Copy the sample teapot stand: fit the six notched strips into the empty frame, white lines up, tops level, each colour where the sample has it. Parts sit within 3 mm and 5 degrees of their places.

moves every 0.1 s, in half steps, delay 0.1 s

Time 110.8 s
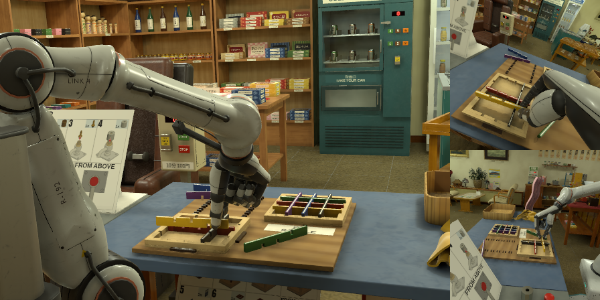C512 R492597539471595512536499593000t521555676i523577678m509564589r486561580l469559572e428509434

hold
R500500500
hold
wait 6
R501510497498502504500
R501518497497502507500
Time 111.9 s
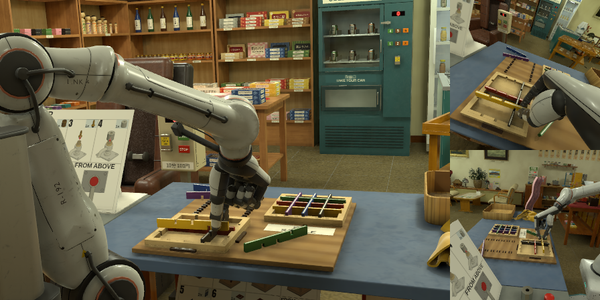C512 R493598538472595511538500593000t521555676i523577678m509564589r485561580l469559572e428509434

R501518497499502506500
R502512499503500501500
R500508500
R501504502
R500504504502500499500
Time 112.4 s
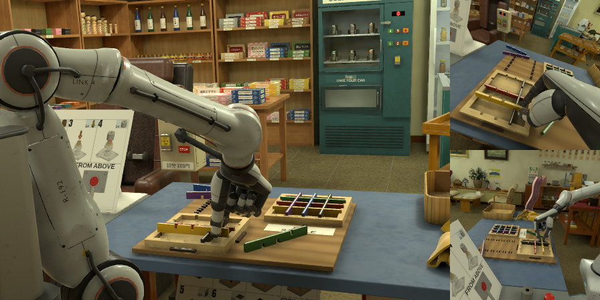C512 R493601538469594512538501592000t521555676i523577678m509564589r485561580l469559572e429508436

R499504503504500500500
R497504495508500497500
R496506490510502496500
R499506494508502497500t503513496
R501504502
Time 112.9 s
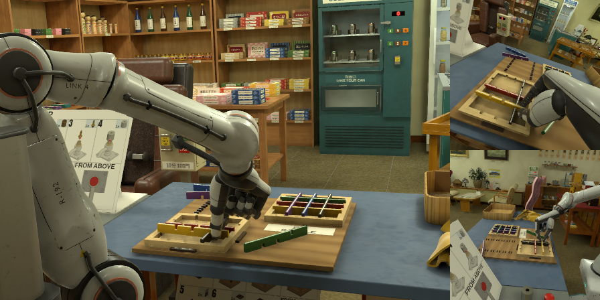C512 R493602538471594517539495592000t521554676i523577678m509564589r485561580l469559572e427509435

R501506502
R500506500
R500506500
R500506500
R499504498
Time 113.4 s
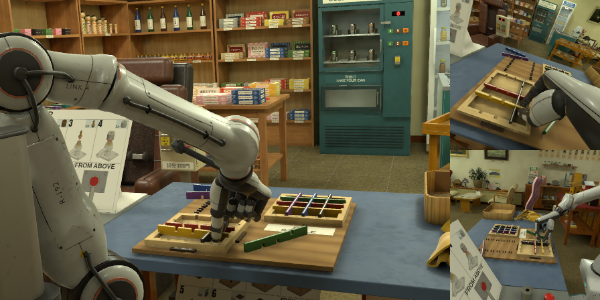C512 R493604538471594518539494592000t521554676i523577678m509564589r485561580l469559572e427509435

hold
R500502500
hold
Rt502510497i502491497
Rt500503499i500497499
R500504500t500499500i500501500
Rt500499500
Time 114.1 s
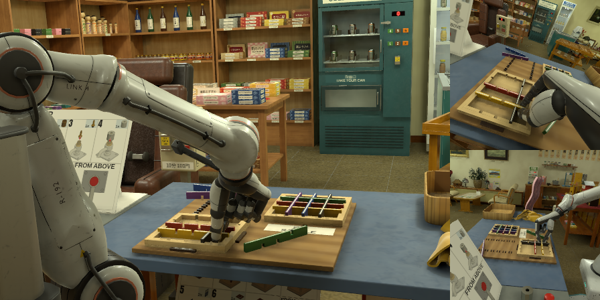C512 R493604538472594518539494592000t521554676i523578678m509564589r485561580l469559572e427509435

R500502500t500498500i500502500
R500500500t500497500i499502500
R500496500t500493500i499506500m500499502r500499502l500499502
R500484500t500491500i499508500m500500503r500498506l500500504
R501470502m500498510r500498505l501497507
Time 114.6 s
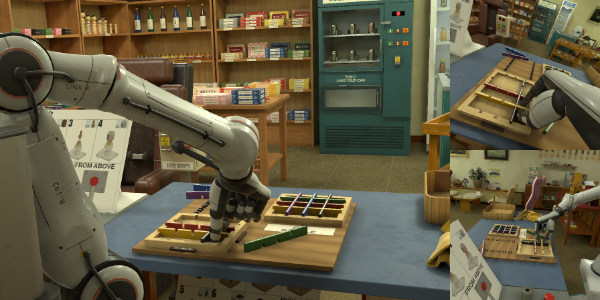C512 R493604538471594518539494592003t521549676i523583678m509563590r486560581l469559574e427509435

R502456511t500498500m500499506r500498509l501499504
R501452528499500498500m499499509l501498506
R502460563497502495500m499500508r500499507l501498504
R501476596495504492500r500500503l501498504
R501488615495504492500r500500502l501500502
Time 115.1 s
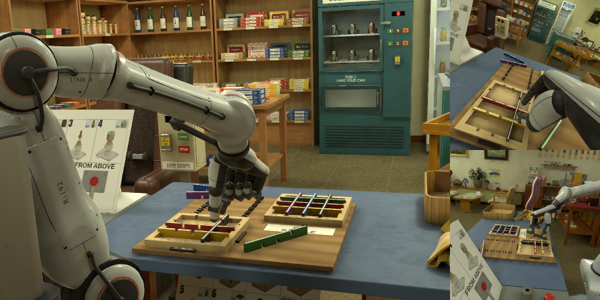C512 R493593548474595516540495592008t521545676i522588678m509562603r486557593l470555582e429509434

R500494616496504490500l500500502
R501496618498504489500m500500501
R500496616498504489500
R499498619499504491500l501500500
R499498619499506491500
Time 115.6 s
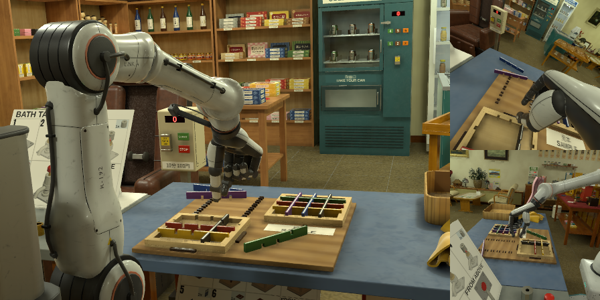C512 R494592579482598510542498591008t521545676i522588678m509562605r486557594l469555585e446506450

R500498616498506489500
R500498616498504489500
R499498619498504489500
R501498615498506489500
R501498618498506489500
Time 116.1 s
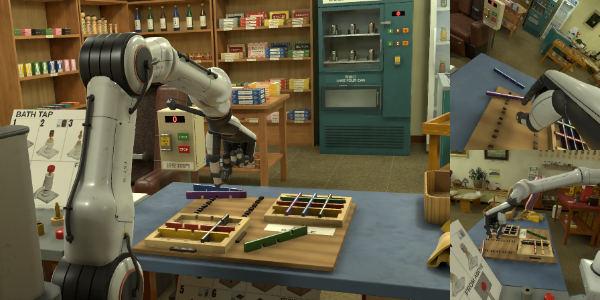C512 R494592608490599505546500589008t521545676i522588678m509562606r486557594l470555584e456510476

R501502618496504490500
R503508609497504492500
R502514598497504492500
R501524577500504493500
R502536553501502494500
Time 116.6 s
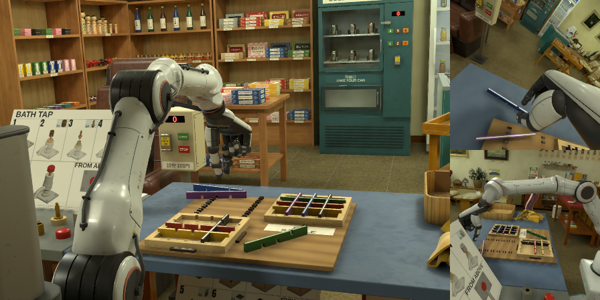C512 R494594638497600500549502587008t521545676i522588678m509562606r486557594l470555584e460527506

R504534528
R503526508
R502514499
hold
hold
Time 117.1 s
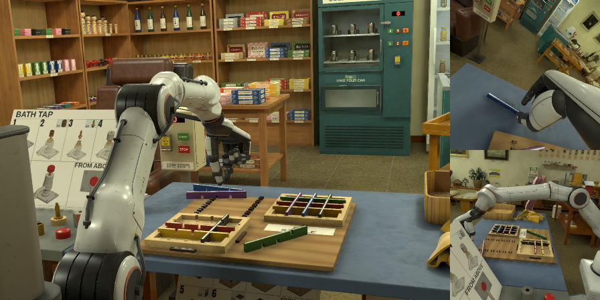C512 R494602646499600500550501587008t521545676i522588678m509562606r486557594l470555584e460534513

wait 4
R501498494
hold
hold
hold
R501506497t500502500i500496500
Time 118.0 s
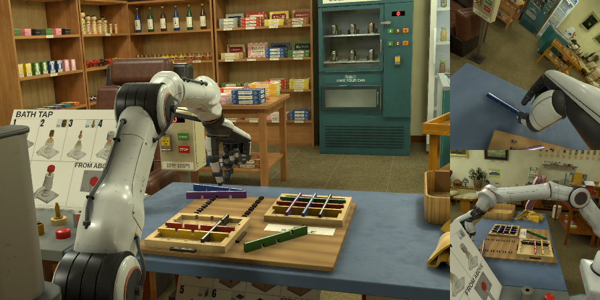C512 R495602645499600500550500586008t521545676i522588678m509562606r486557594l470555584e460533513

R500516496502498499500t500504500i500495500
R498526497i500495500
R498526497502498499500t500503500i501495500
R501522497t500503500i501495500
R501512497i501495500
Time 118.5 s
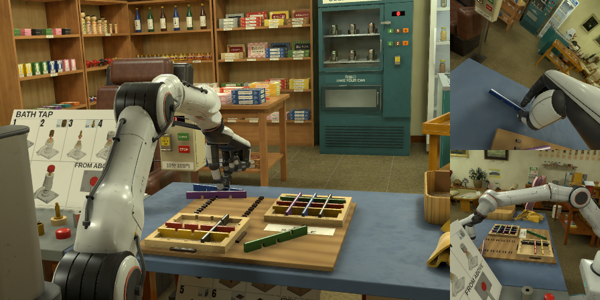C512 R494608645500600501549499587001t522549676i523581678m509562606r486557594l470555584e460533512

Rt500503500i500495500
Rt500503500i500495500
Rt500499500i500499499
Rt500503499i501496498m500500499r500500499l500500499
Rt500506498i501494497m500499495r500500496l501500496
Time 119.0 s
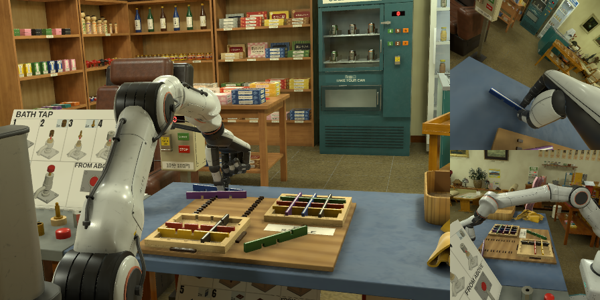C512 R494609645500600501549499587000t521551677i523577678m509562606r486557594l470555584e460533512

hold
R501496497i501495499m500500495r500500496l501501496
R501484497m500500495r500500496l501501496
R501466497t501505499r500500496
R501448497m500500496r500501496l500501497
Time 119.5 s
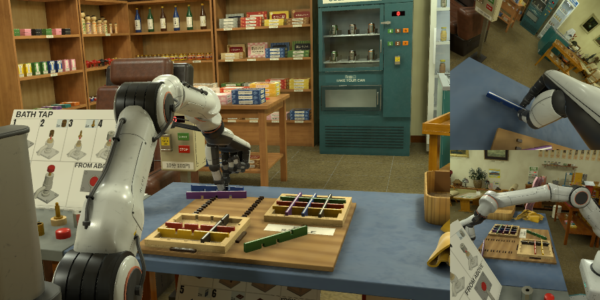C512 R494607645500600501549499587000t521552676i524576678m509561598r486557587l470556578e460533512

R502436492500498500500i500494498m500500496r500501496l500501497
R499432468498484501500
R494438438498466501500t501506498m500501497r499502498l500501498
R492454415498454501500
R489474403498448501500
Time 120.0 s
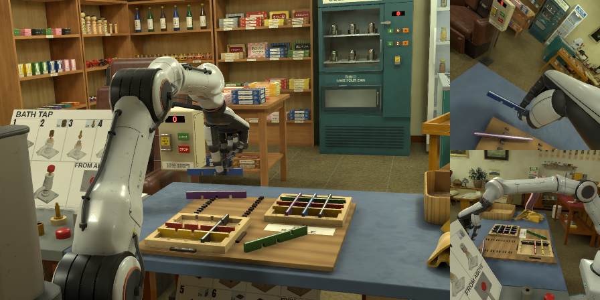C512 R493591636501600501533499594000t521552676i523576678m509562593r486559583l469558574e460526505

R489492400498446504500i501495498m500501499r500501499
R490498398498446504500
R490500398495446503500
R488500394495442503500
R487500393495442503500
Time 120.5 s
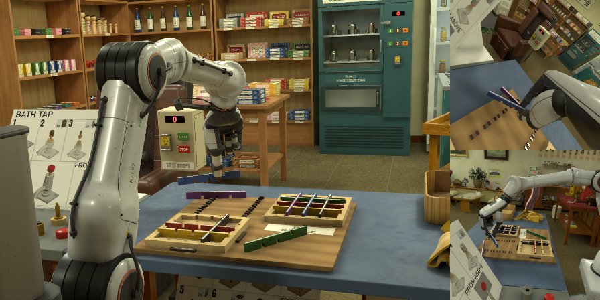C512 R490589610502600501483500599000t521552676i523576678m509563592r486560582l469558574e460514484

R486500391495440503500
R485500386493438504500
R485500386493438504500
R484500385492436503500
R487506385492436503500
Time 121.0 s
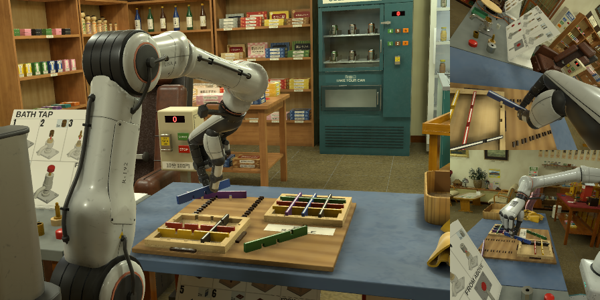C512 R487589584502600502436500577000t521552676i523576678m509563592r486560582l469558574e459509472

R487514393492440503500
R490526412492452503500
R493532443492468503500
R497532469492484503500
R498524489
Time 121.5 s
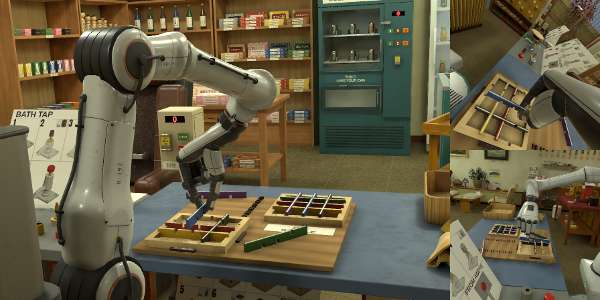C512 R483595559503600502408502538000t521552676i523576678m509563592r486560582l469558574e457508466

R499512498
hold
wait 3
R499500498
hold
hold
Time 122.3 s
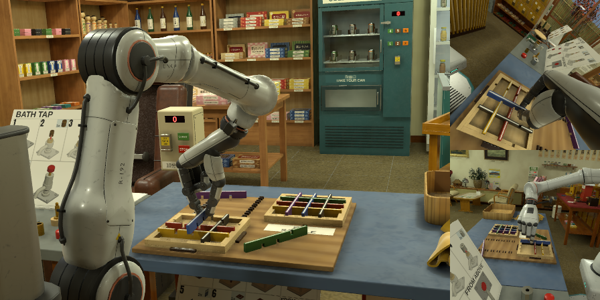C512 R483597558502600499407502538000t521552676i523576678m509563592r486560582l469558574e458508468

Rm499498499
hold
hold
Rm499498499
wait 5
R497510499500502500500
R493520500501506502500
R494518499502504503500
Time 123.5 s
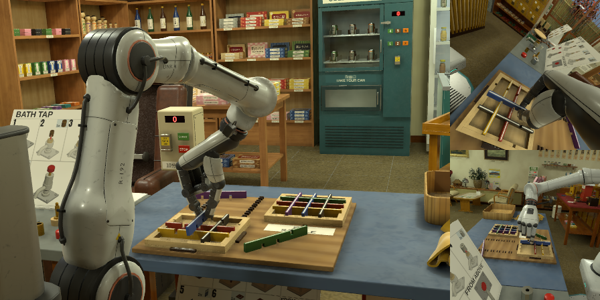C512 R483598558502600499408502538000t521552676i523576678m507560590r486560582l469558574e458508468

R499512498502502503500
R499506498
R497502499501500502500
R494500499
R496502498502500503500
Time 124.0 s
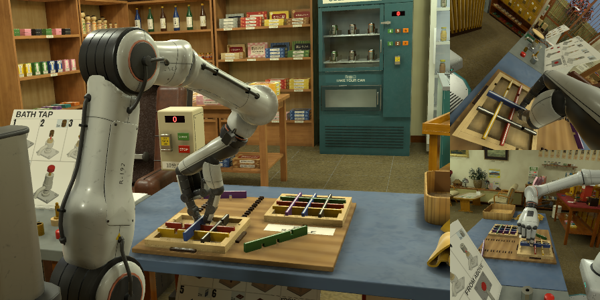C512 R482601559499600500409499540000t521552676i523576678m507560590r486560582l469558574e459508468

R503502498504500510500
R510504496503500512500
R506504499503500508500
R500502500
R497504499
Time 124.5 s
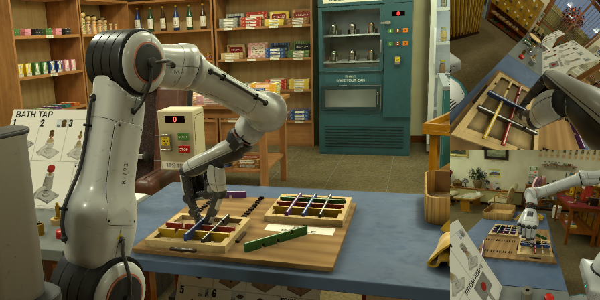C512 R482602559493600503409493540000t521552676i523576678m507560590r486560582l469558574e461509469

R499506498
R499506498
R499506498
hold
hold
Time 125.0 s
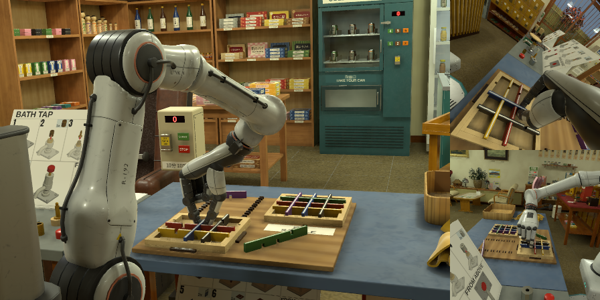C512 R482604559493600503409493540000t521552676i523576678m507560590r486560582l469558574e461509470

hold
R499500498t500503499i500497499m500499500
R499502498t500499500i500499500m500500499
R501500497i500501500m500501500
R501498497t500499500i500502500m500501500
R501496497t501498500i500503500
R499492498t500497500i499504500m500499500
R500482500t500494500i498510500m500498504r500498503l501498503
